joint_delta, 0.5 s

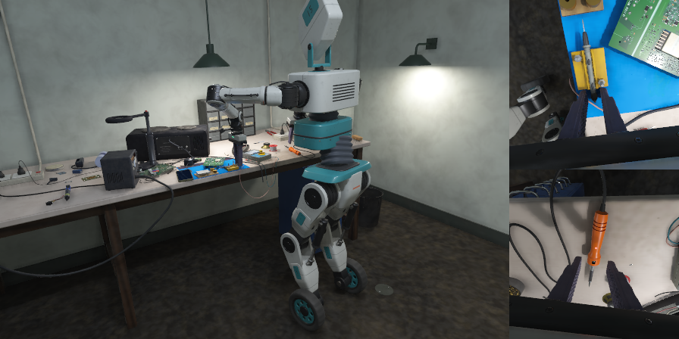R joints 101 47 -124 128 -123 72 -68, 425 -227 78, 36 -14 -92, 37 93 0, 46. L joints 93 37 -119 98 89 -63 -42, 458 191 26, 0 0 -100, 98 -21 0, 24. Torso joints 350. Base. Camera -920 1299 566, 71 -63 -31, -67 -74 -4

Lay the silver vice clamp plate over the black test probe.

R501502505502504503497500 L565579503514546455402540 T497 B500500500
